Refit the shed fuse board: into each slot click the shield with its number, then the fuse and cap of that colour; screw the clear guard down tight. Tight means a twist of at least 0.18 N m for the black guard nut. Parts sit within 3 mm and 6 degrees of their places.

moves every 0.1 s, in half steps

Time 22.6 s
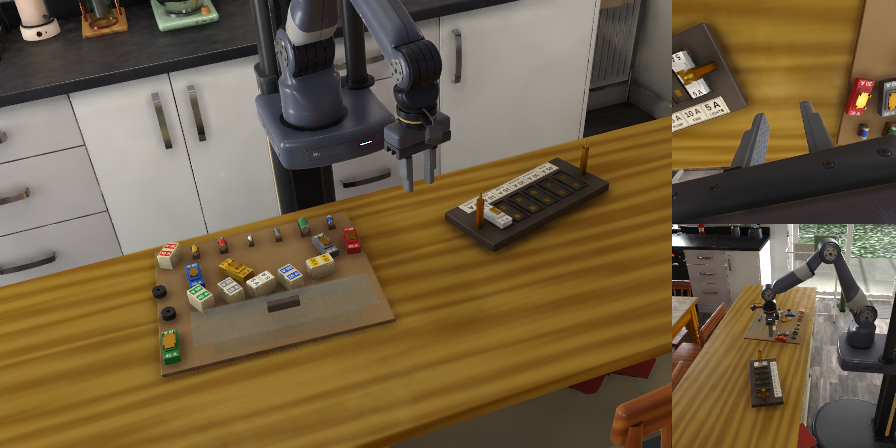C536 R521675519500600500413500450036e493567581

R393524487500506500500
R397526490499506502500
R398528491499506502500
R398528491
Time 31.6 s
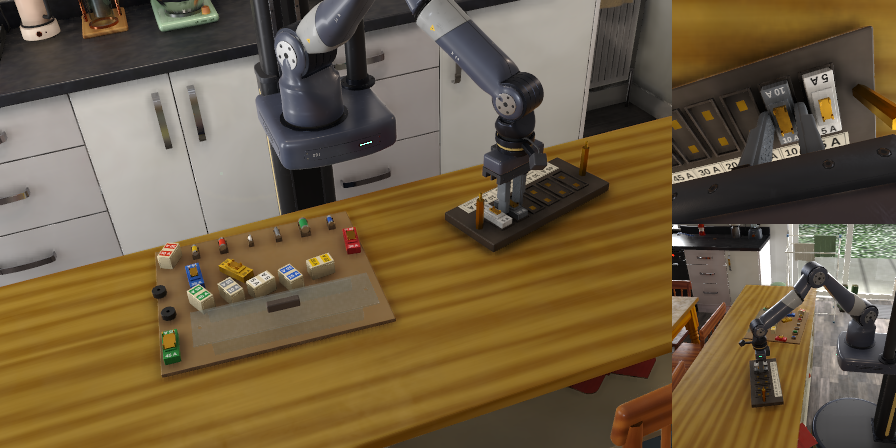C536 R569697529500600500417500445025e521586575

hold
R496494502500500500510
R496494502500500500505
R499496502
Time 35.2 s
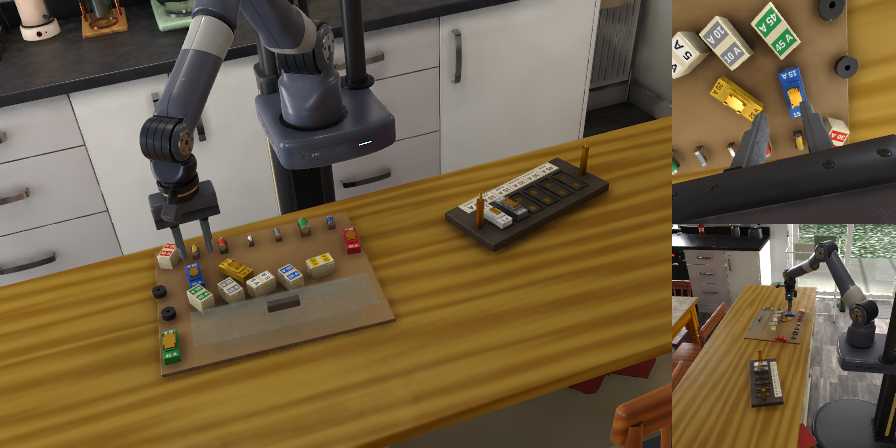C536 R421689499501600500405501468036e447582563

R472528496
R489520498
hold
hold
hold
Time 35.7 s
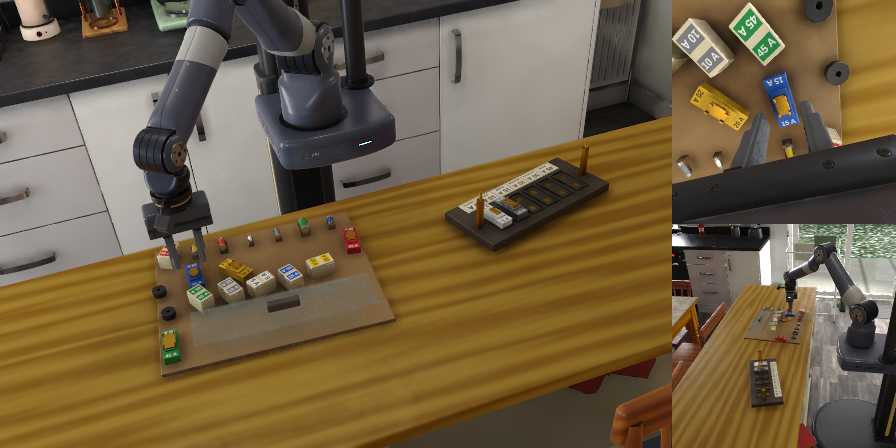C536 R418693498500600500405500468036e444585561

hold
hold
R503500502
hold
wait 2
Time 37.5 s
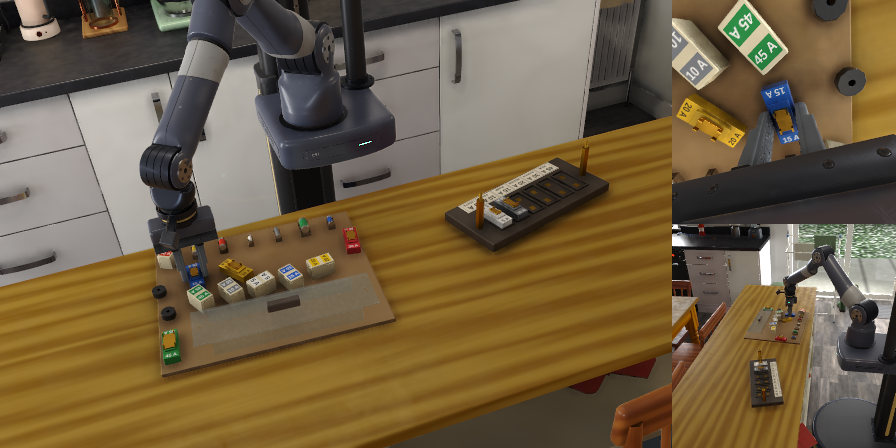C536 R419701498500600500405500469025e444589558

hold
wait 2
R501482503
R505462503
R524446506
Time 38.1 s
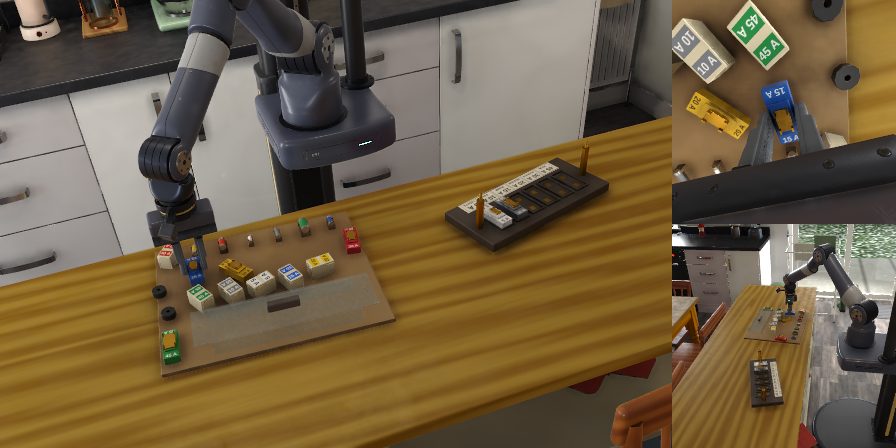C536 R420695498500600500405500469025e444586559

R550438511
R574446518500498500500
R590458523
R599470524500496500500
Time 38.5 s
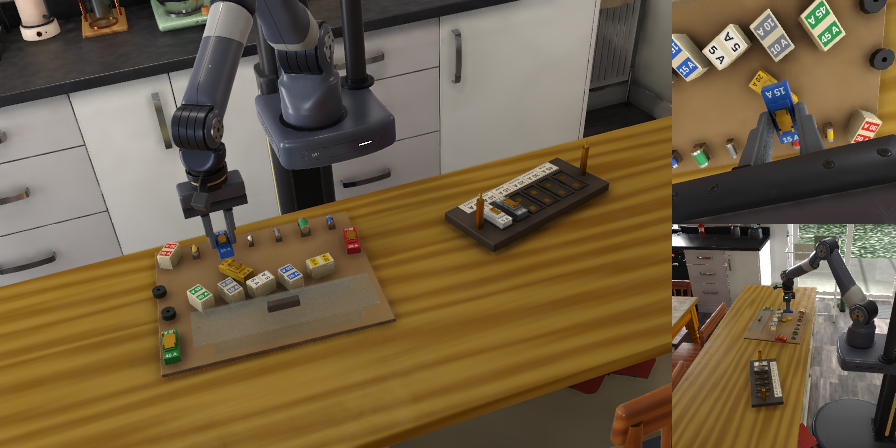C536 R437685502500600500405500468025e454577566

R602476524500496500500
R603482525500496500500
R605486526501494498500
R603488525501494498500
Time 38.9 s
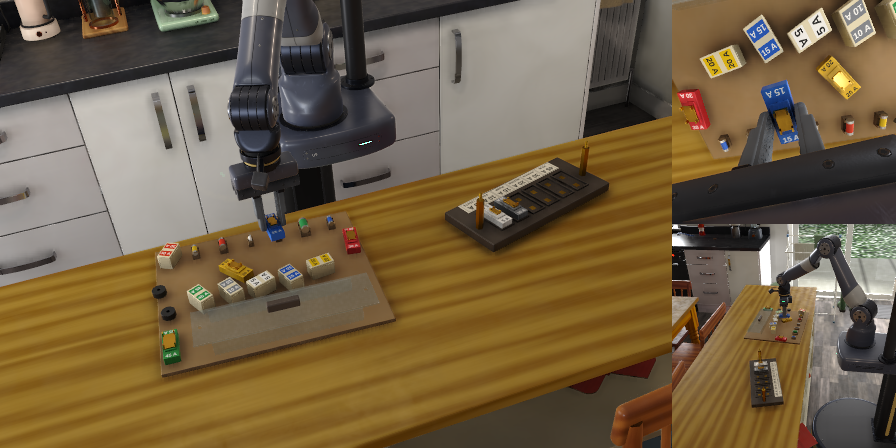C536 R460682507499600500407500464025e465570572

R603488525500494500500
R603488525498494499500
R603490525499494497500
R602490524501492498500
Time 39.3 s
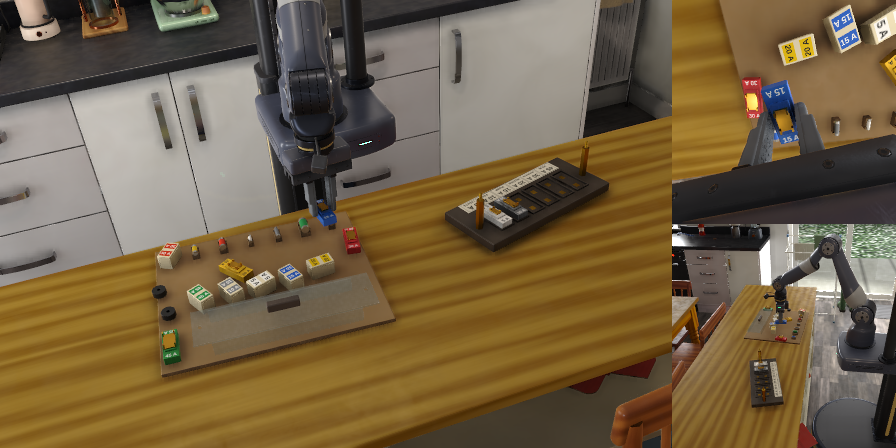C536 R483679513500600500408499460025e475567576

R603490525501492498500
R603488525500492500500
R602488526500492500500
R601490525501492498500
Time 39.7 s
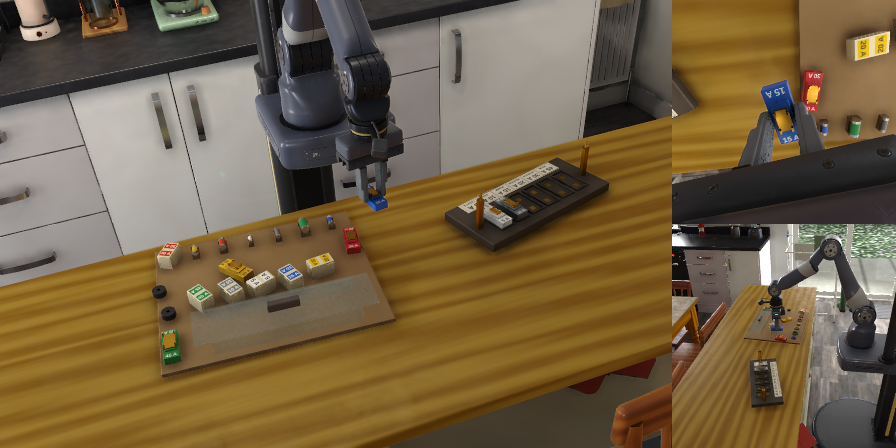C536 R506677518499600500411499454025e485566580

R603490525499494497500
R603490525499494497500
R602490524501492498500
R601490525500494500500
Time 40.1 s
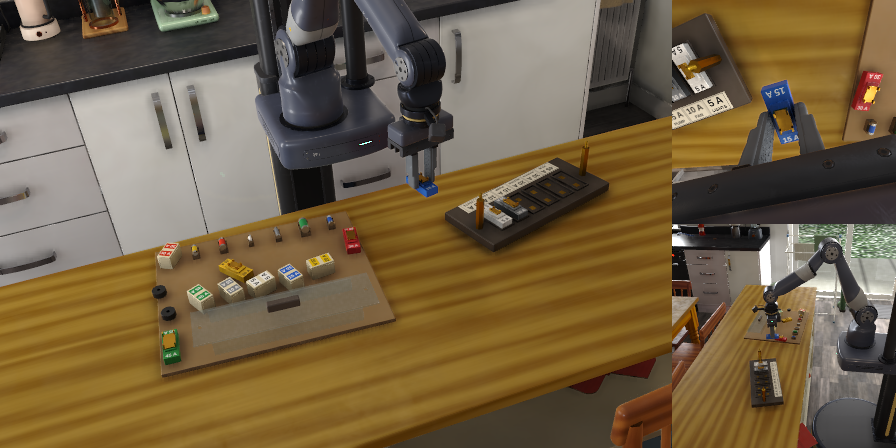C536 R529675523499600500414500450025e494567582

R603488525500494500500
R602490524501494498500
R602494524501496498500
R601500525
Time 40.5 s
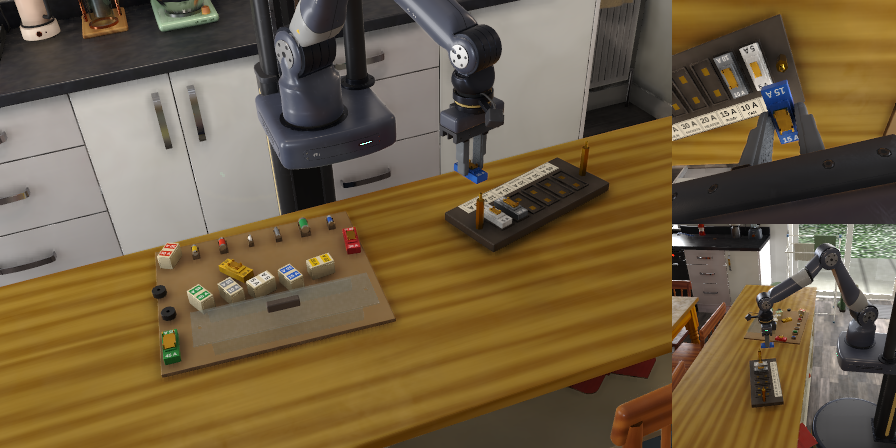C536 R552674529499600500415499447025e504570583

R601506525498498499500
R596518525
R592530524501498498500
R570546517
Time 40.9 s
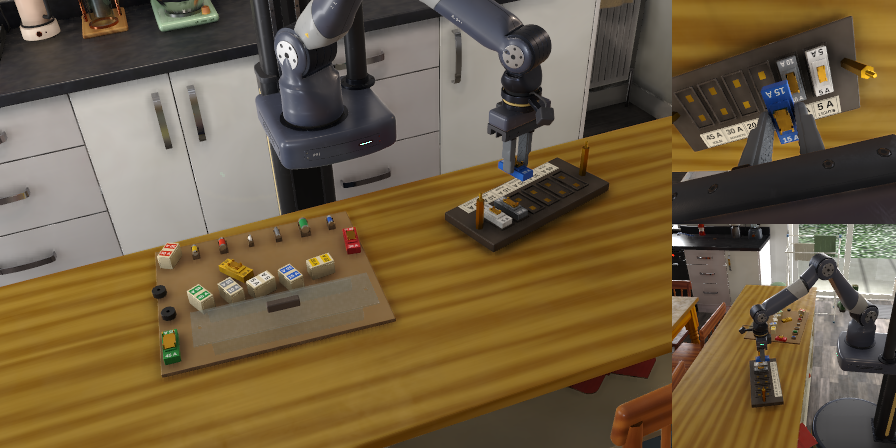C536 R573679534499600500416499446025e517577582

R546554511
R523548505
R508538503
R501522503
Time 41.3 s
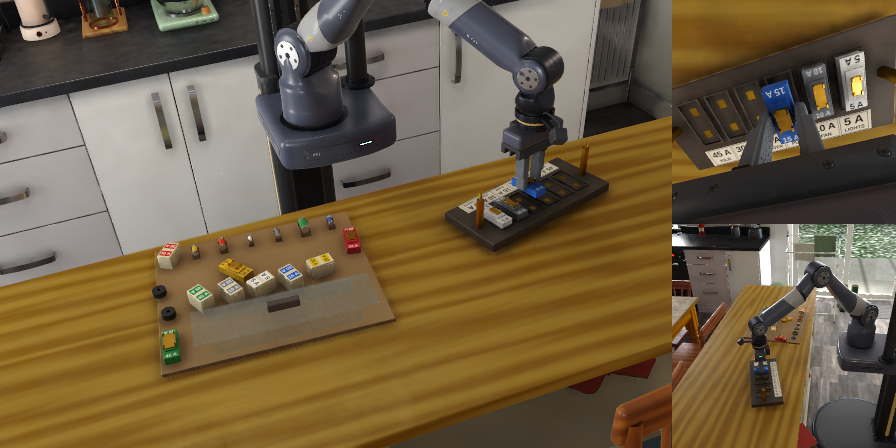C536 R578689535499600500416500446025e524584580

R496510502
hold
R497498501
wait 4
R494498501
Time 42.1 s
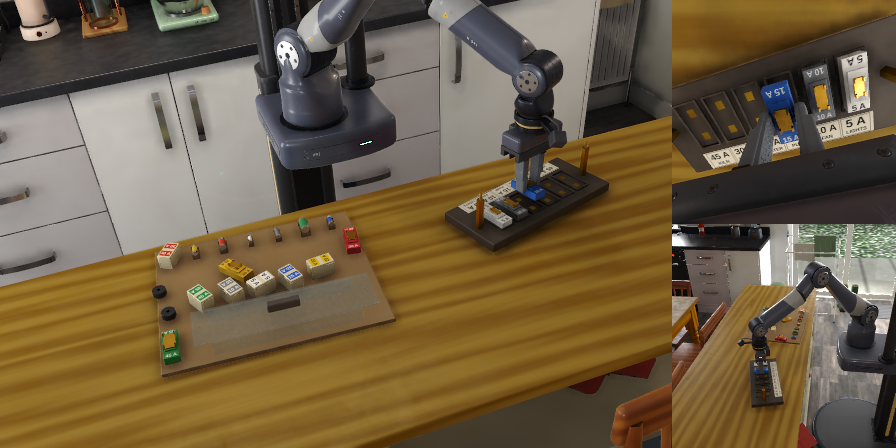C536 R578690535500600500416500446025e524585579

hold
hold
hold
R497510501498498499500
R497520501
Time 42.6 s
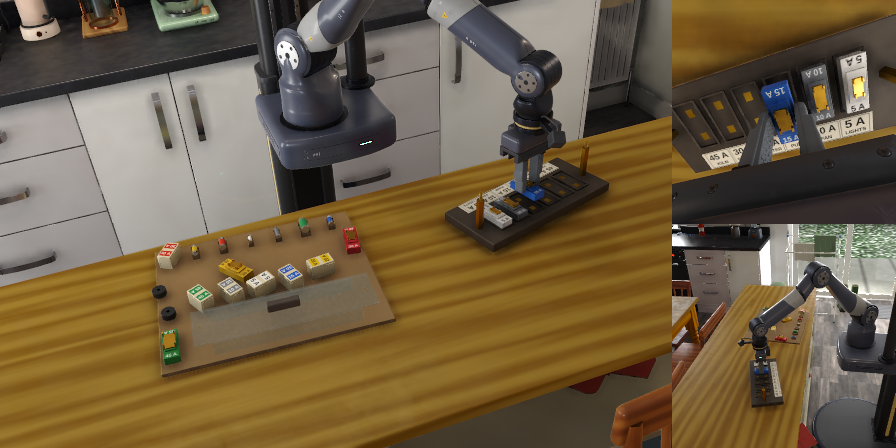C536 R577691535500600500416500445025e524585579

R497522501
R497518501
R497516501
R497512501
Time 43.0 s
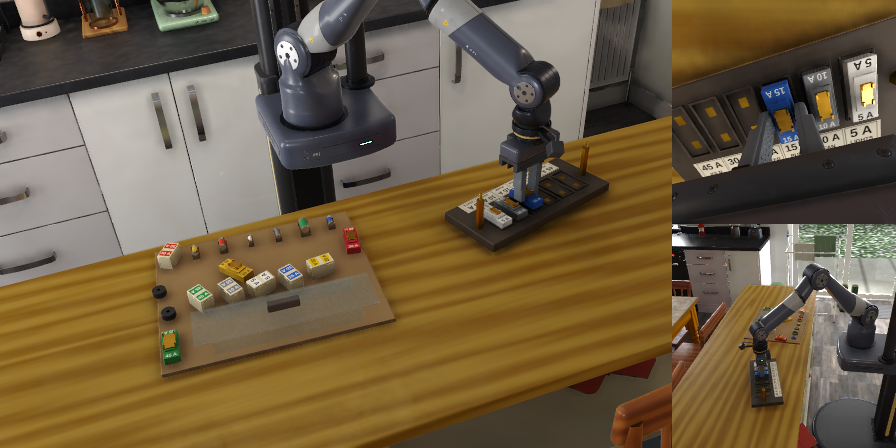C536 R577696535500600500417500445025e525587578

R497508501
R497504501
hold
hold
R497514501
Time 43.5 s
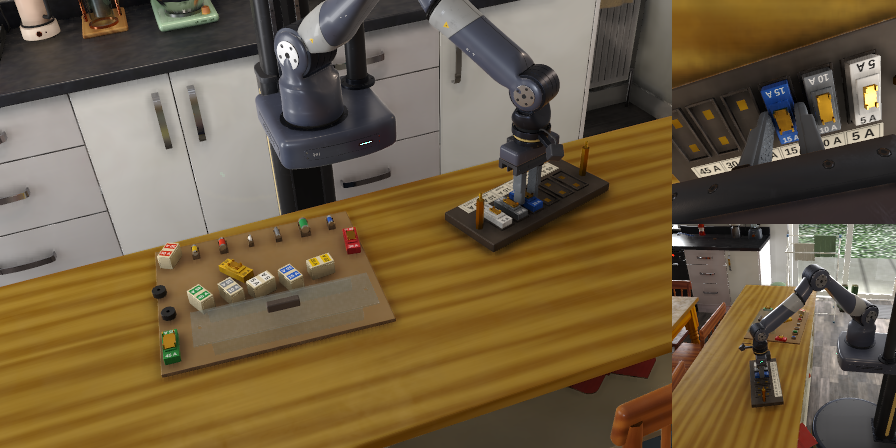C536 R577697534500600500417500445025e526587578

R497524501
R497530501
R497534501
hold
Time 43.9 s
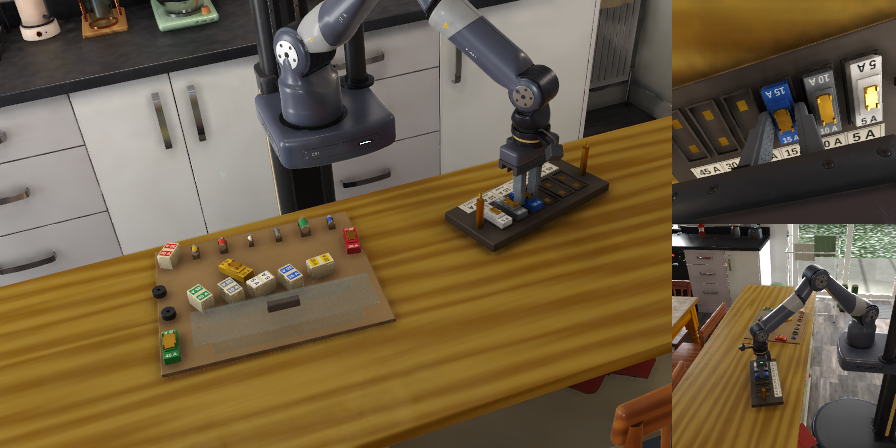C536 R577697534500600499417500445025e526588578

hold
R497522501
R497510501
R497502501
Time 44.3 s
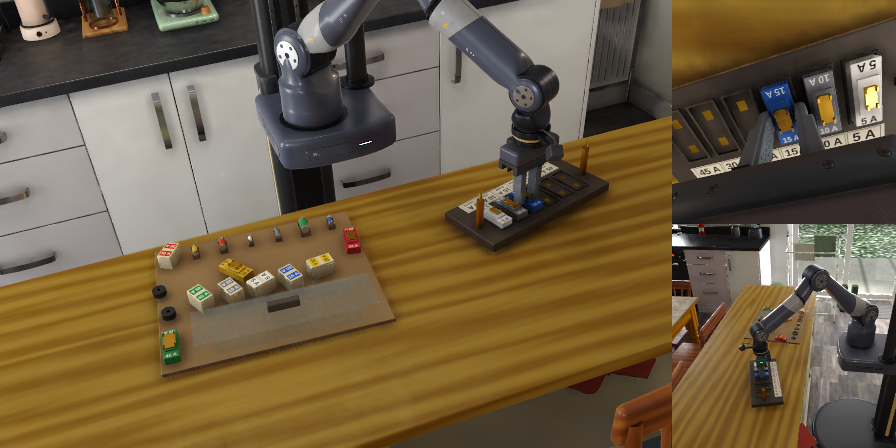C536 R577697534500600499417500445025e526588578

R497496501
R497494501
hold
hold
R497494501500500500510
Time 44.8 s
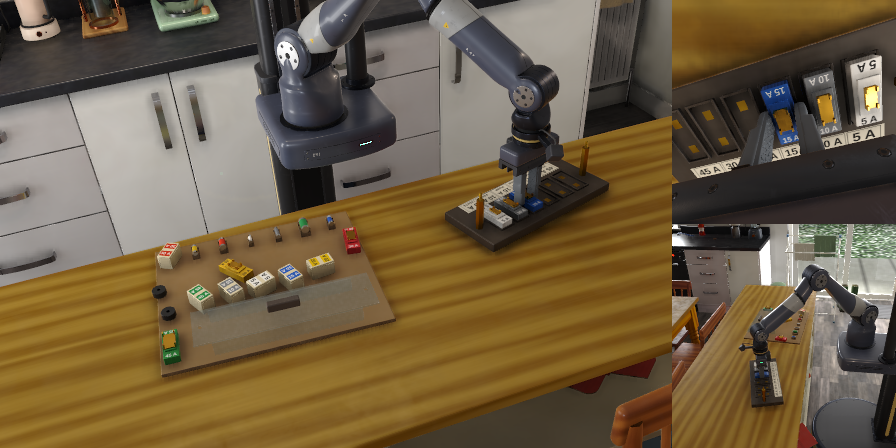C536 R577697534500600499417500445025e526587578

R497494501500500500505
hold
hold
R496490502
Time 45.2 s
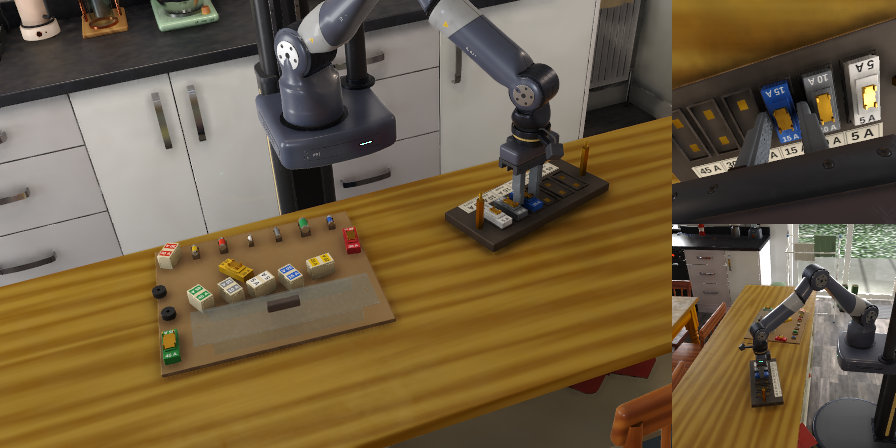C536 R577697534500600499417500445030e525587578

R494474501
R476466496
R447466489
R421470482500498500500
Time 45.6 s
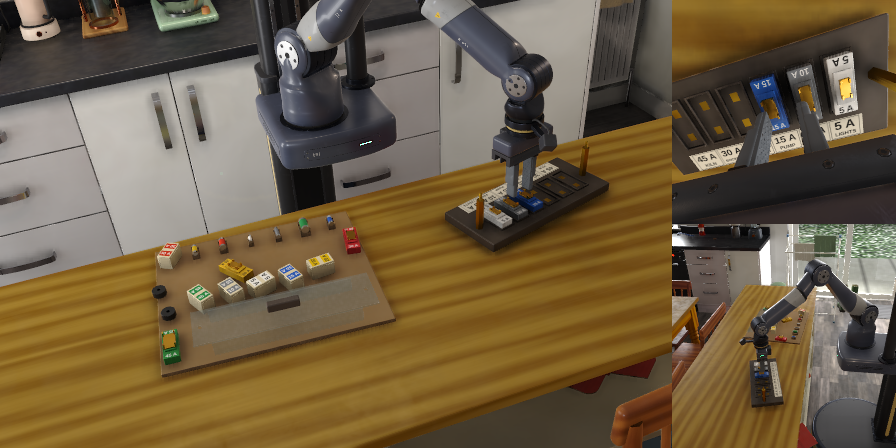C536 R571690533500600499417500445030e521582579

R406478479500496500500
R397482475500496500500
R394486476502494501500
R396490477502492501506
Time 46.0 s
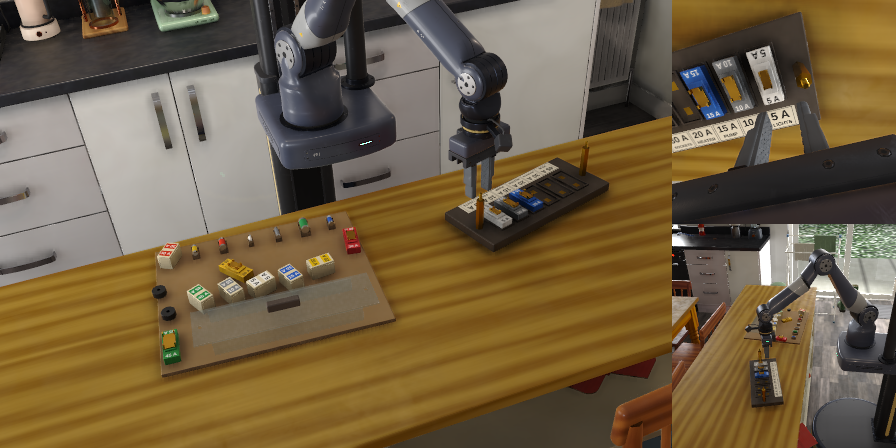C536 R550687528501600500419500442030e508575578

R396492477499492502500
R397492475499492502500
R394492476500490500500
R396494477500490500500
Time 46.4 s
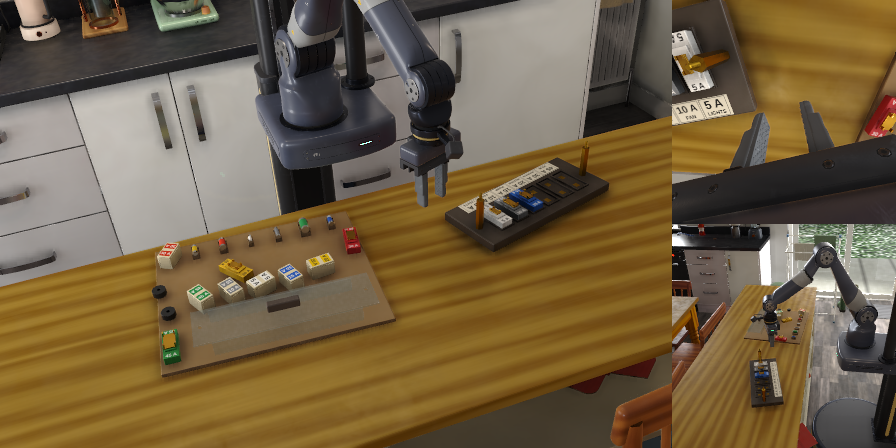C536 R527685522501600500423501436036e497570577

R397494475499490502500
R397492475499490502500
R394492476499490502500
R394494476502490501500
